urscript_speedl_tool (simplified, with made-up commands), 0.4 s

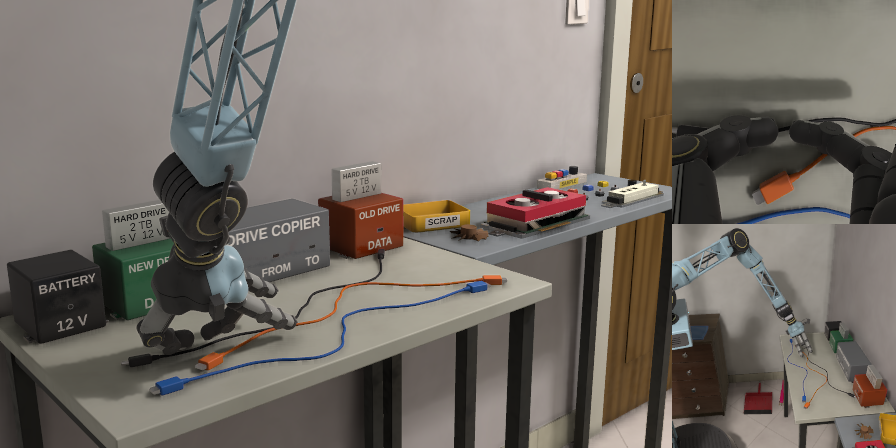R -198 446 1035, -15 85 51, 87 -13 47, 10, tips 0 -18 158, 30 123 159, 0 15 160, -30 123 159. Camera 1242, -1 27 96, 100 2 0

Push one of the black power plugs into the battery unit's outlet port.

speedl(in_tool([0.060, 0.005, -0.101, 0.19, 0.04, -0.31]), a=5)
rq_move(226)
set_thumb([0.000, -0.003, 0.000])
set_index([0.000, 0.000, 0.000])
set_middle([0.000, 0.004, 0.000])
set_ring([0.000, 0.000, 0.000])
